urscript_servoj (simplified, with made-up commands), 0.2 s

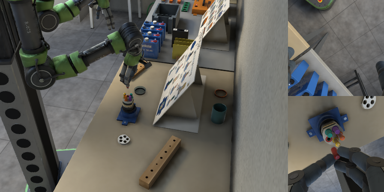R joints -16 -8 116 23 -92 148, 371 -98 1020, -26 -10 -96, -53 -81 23, 0, tips 0 -10 145, 12 11 147, -12 3 144. L joints 31 -16 126 -42 -105 -104, 273 421 1042, 0 0 -100, -51 86 0, 126, tips 0 75 145, 12 -74 147, -12 -74 147. Torso joints 813. Base. Camera 353 -1147 1802, 6 77 -64, 100 -9 0
right: servoj([-0.2736, -0.1368, 2.0311, 0.4016, -1.6066, 2.5747])
right: rq_move(255)
right: set_thumb([0.000, -0.010, 0.145])
right: set_index([0.012, 0.011, 0.147])
right: set_middle([-0.012, 0.003, 0.144])
left: servoj([0.5474, -0.2836, 2.2028, -0.7263, -1.8249, -1.8126])
left: rq_move(0)
left: set_thumb([0.000, 0.075, 0.145])
left: set_index([0.012, -0.074, 0.147])
left: set_middle([-0.012, -0.074, 0.147])
set_torso([0.813])
set_base([0.000, 0.000, 0.0000])

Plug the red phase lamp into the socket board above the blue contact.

right: servoj([-0.2728, -0.1501, 2.0187, 0.4015, -1.5806, 2.5627])
right: set_thumb([0.000, -0.005, 0.143])
right: set_index([0.012, 0.002, 0.144])
right: set_middle([-0.012, 0.004, 0.145])
left: servoj([0.5472, -0.2843, 2.2037, -0.7263, -1.8250, -1.8125])
set_base([0.000, 0.000, 0.0001])
